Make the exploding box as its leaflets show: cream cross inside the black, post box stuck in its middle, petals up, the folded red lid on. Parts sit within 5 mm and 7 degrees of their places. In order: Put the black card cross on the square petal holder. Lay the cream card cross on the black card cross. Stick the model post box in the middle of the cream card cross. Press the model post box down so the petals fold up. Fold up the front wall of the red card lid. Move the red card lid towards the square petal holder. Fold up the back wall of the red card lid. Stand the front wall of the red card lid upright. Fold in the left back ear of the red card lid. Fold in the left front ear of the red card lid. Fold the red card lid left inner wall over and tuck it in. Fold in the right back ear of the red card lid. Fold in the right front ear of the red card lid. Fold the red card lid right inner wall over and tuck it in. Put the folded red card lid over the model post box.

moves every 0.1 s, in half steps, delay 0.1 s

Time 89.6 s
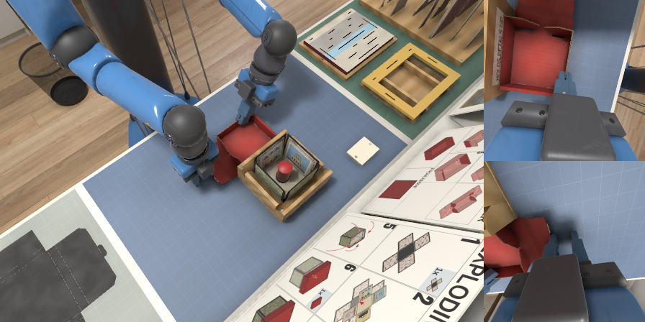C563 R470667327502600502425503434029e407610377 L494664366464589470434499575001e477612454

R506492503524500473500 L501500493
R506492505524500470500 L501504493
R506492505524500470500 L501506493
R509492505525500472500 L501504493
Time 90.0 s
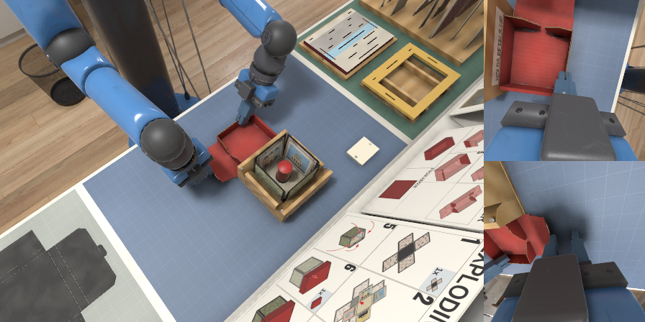C563 R470666328521596518428528437029e404611376 L494664366464589470434499576001e477612454

R509494505525500472500
R510494506524500473500
R510492506524500473500
R512492508524500473500
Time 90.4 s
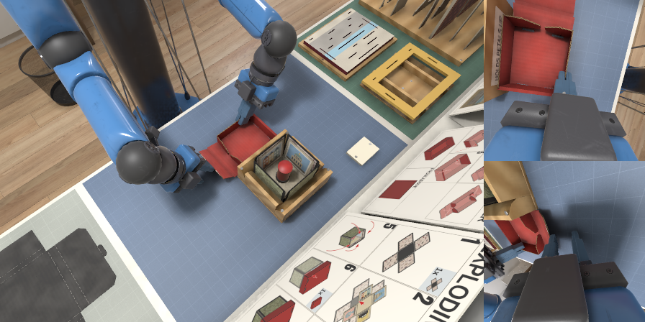C563 R472664330540584535436554445029e403610374 L494664366464589470434499576001e477612454

R515490510524500473500
R518488513523500475500
R519484514515500484500
R521482516
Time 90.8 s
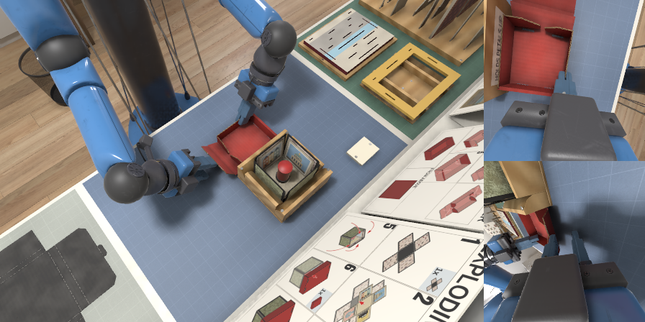C563 R475661332555568548449573455030e403610372 L494664366464589470434499576001e477612454

R525484520
R528486522
R528490522
R528496522
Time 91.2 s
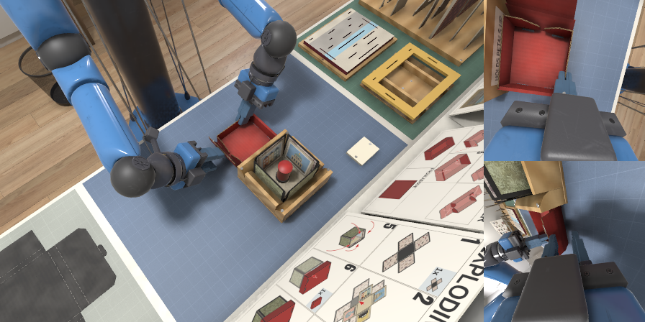C563 R481658337556567549449574456030e403610374 L494664366464589470434499576001e477612454

R527500521497500503500
R524502521495500506500
R522504517489500512500
R518506513484500518500
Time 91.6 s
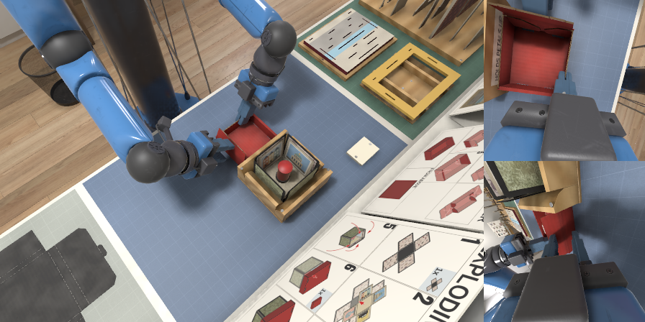C563 R486658342553571547447571454029e404611376 L494664366464589470434499576001e477612454

R513510509480500522500
R509512505477500525500
R506516502478500528500
R503518500478500528500
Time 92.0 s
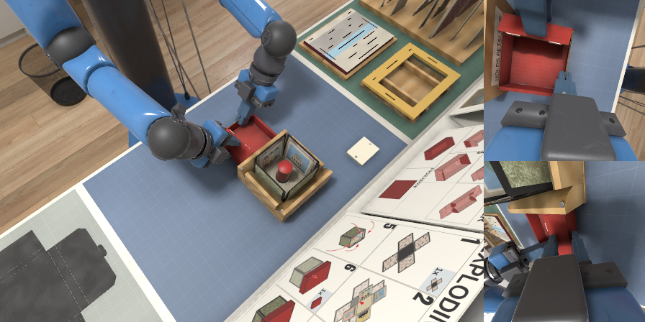C563 R489660344539585534436552444030e406610377 L494664366464589470434499576001e477612454

R500518497476500527500
R497516495476498527500
R495514493478498528500
R494512492478500528500
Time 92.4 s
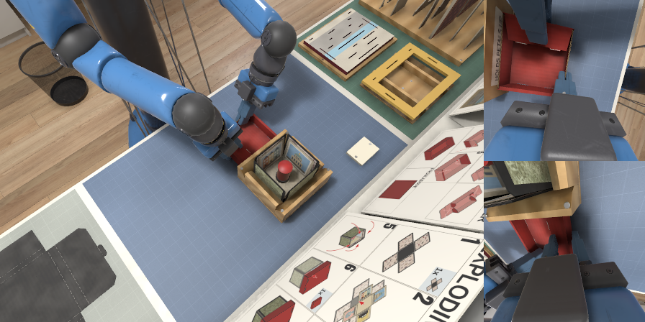C563 R488663344520596517428527436030e411610377 L494664366464589470434499576001e477612454

R495510493476500527500
R497506495477500525500
R498502496487500518500
hold
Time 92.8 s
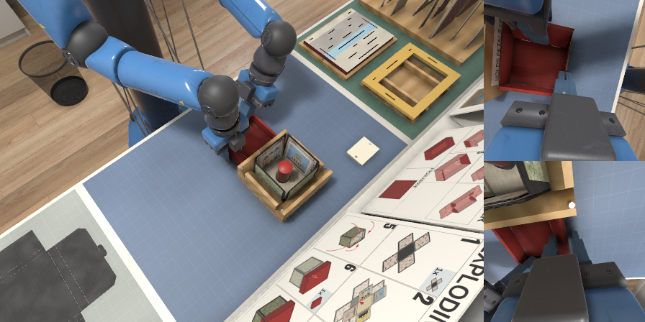C563 R487664343501600501425501434030e416609377 L494664366464589470434499576001e477612454

hold
R500502497500500500470
hold
hold
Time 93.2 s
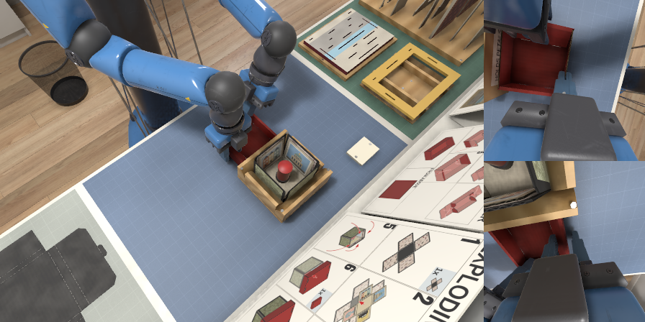C563 R487664343500600500425500434030e416609377 L494664366464589470434499576001e477612454

hold
hold
hold
hold
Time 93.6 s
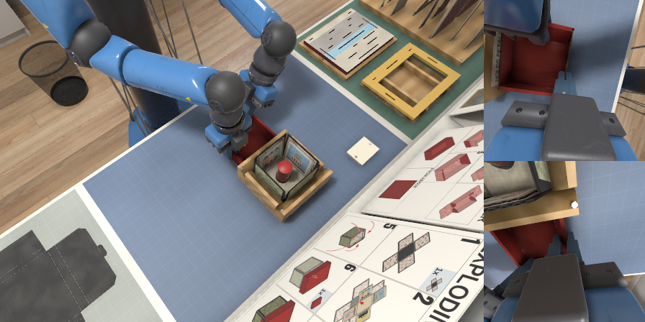C563 R487664343500600501425500434012e416609377 L493664365464588470435499576001e477612454

hold
L502506494
hold
R500502497
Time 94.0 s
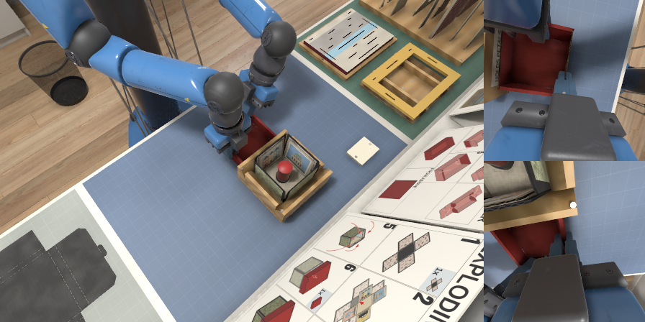C563 R487664342500600501425501434006e416609377 L493664365464588470435499576001e477612454

hold
R503500500500500500500
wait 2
R503504500500500500508
R503506500
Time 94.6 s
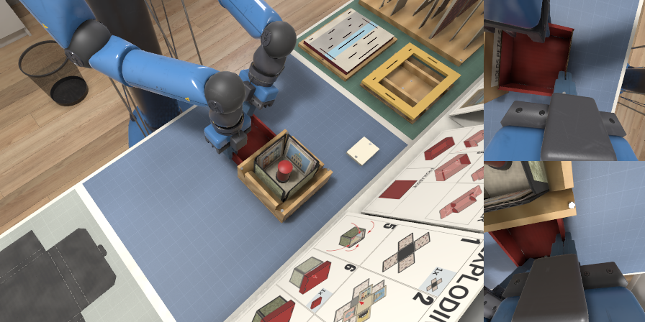C563 R487664342499600500425500434005e416609377 L493664365464588470435499576001e477612454

R501510499
R501512499
R501512499501500499508
hold
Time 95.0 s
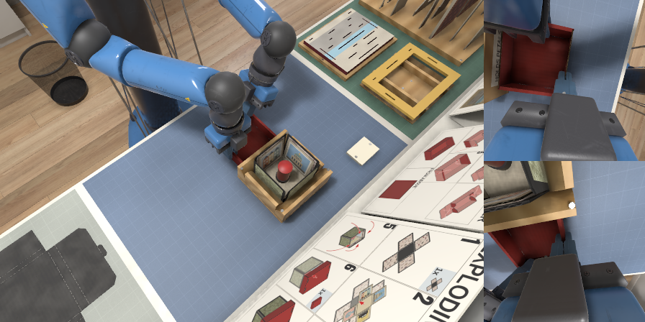C563 R487664342500600500424500434006e416609377 L493664365464589470435499576001e477612454

hold
R501508501
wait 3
R500508500500500500512 L502506494497498500517
hold
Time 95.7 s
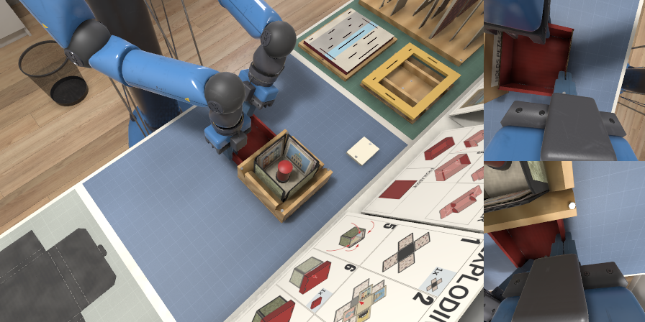C563 R487665342500600500424500434006e416609377 L493664365464588470434499576001e477612454

hold
hold
L501500499500500500500
hold
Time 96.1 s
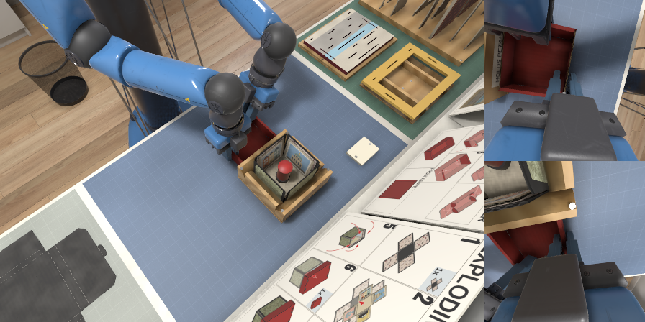C563 R487666342500600500425500434018e415609378 L494665365465588469434500575018e477612454

R500484500 L499484501
R500462500 L497462506
R497458497505500494500 L502456507503494503500
R490470491516500482500 L513468506508480509500
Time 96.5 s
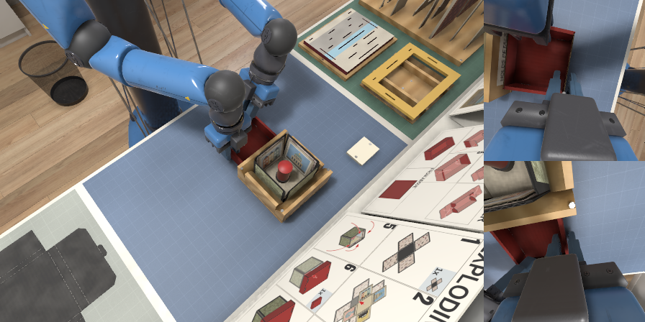C563 R487661342501600500425501434018e415609377 L494660365465588469434500575018e477612454

R482486484524500473500 L523482504512470513500
R476496482529500467500 L529490504515464516500
R481498483529498464500 L530494505517458517500
R487500488525498460500 L530496505518458519500
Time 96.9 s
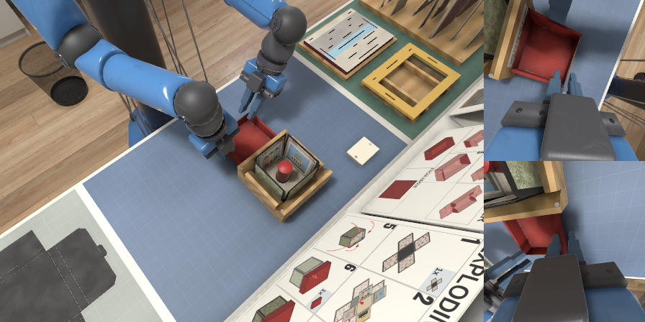C563 R483658339522596519428529437018e407610377 L499656366463587469418485556018e479612452

R494502495522496458500 L532498507518458519500
R499502499519496455500 L533498505517458517500
R500500500519496455500 L527500503513460522500
R500498500516496455500 L520502499507464528500
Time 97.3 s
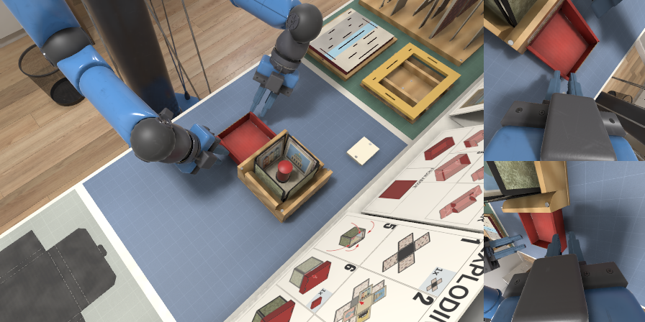C563 R482658338550579535445560442018e401611379 L506655368460586467409467524018e482611450

R503510503515496459500 L517502499503464532500
R509528508512496468500 L515502498500464533500
R509528508507498480500 L515502498499464531500
R503514505 L517504496499464534500
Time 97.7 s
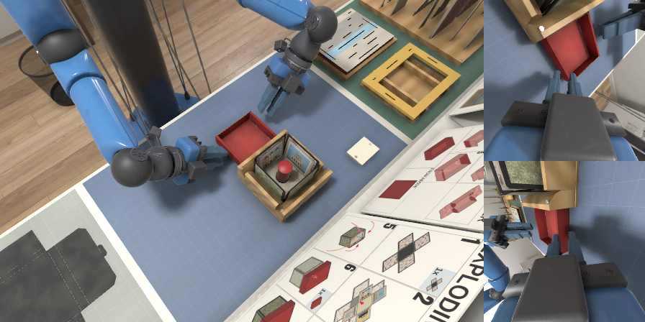C563 R483661339568559544466578448018e400611378 L510656367451576457416445499018e483611451

L514504496499466534500
L514504496499466531500
L508516494499468528500
L498534487498476523500
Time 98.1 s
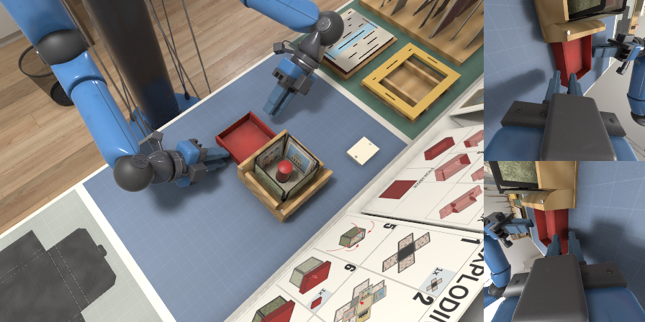C563 R483662339569558544467579449018e400611379 L513657366447563443436426479018e484611452

L495534488501486514500
L498516493500494506500
hold
hold
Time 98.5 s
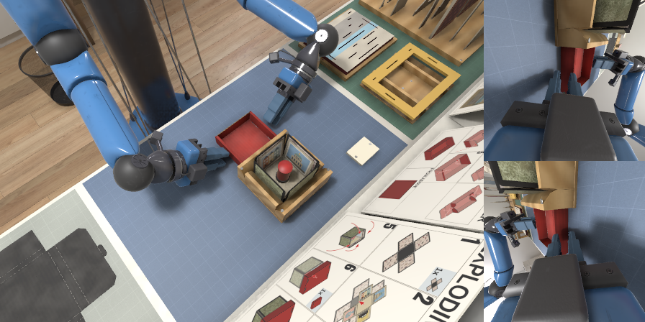C563 R483662339569558544467579449018e400611379 L512662364447557438445421474018e484611451

hold
hold
R503498503500500500482 L499500499500500500482
R507498504501500499500 L497500497
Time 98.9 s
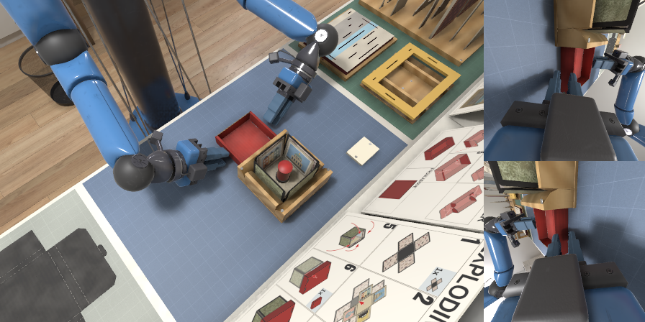C563 R483662339569558544467579449018e400611379 L512662364447557438445421474018e484611451

R506502505 L496502496
R506506505 L493504496
R507508507 L493506496
R507508507 L494508495
